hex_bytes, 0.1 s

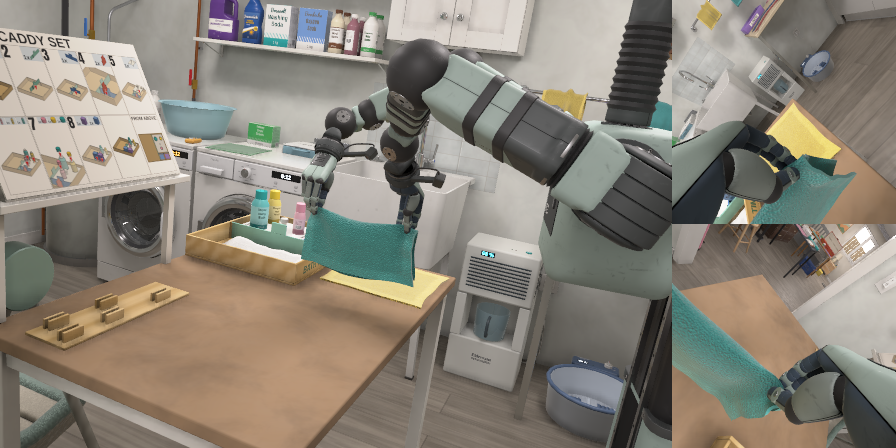R -4 286 1211, 0 100 1, -42 1 -91, 0, tips 16 40 101, 14 52 105, 4 44 103, -8 36 47. L 182 288 1135, 0 100 -1, -42 -1 -91, 0, tips 13 -38 102, 17 -50 105, 4 -52 105, -11 -45 102. Base. Camera 480, 3 25 97, 99 -12 0

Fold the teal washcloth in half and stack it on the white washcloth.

800800800800800800FFF8008008008008008008008008008008008008007FC7FB800800800FFF800800800800800800800800800800800800800800800
